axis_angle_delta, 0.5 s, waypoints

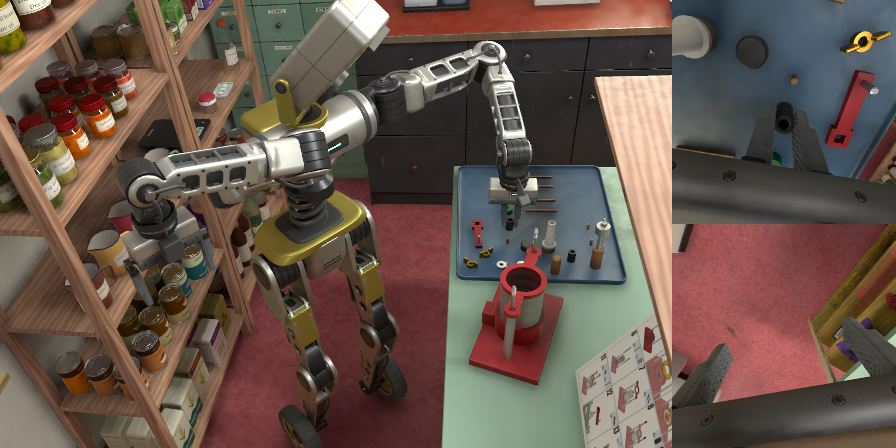R 282 -436 1272, 0 0 -100, 0 100 0, 110. L 322 372 932, 0 -1 -100, -73 -69 0, 17. Base. Camera 1108 -613 2031, -65 39 -65, 60 79 -11

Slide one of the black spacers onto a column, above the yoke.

right position: 0.0 0.0 0.0
left position: 6.6 -5.1 8.6; rotation: 0.00 0.00 -1.00 37.5; gripper: 1.1
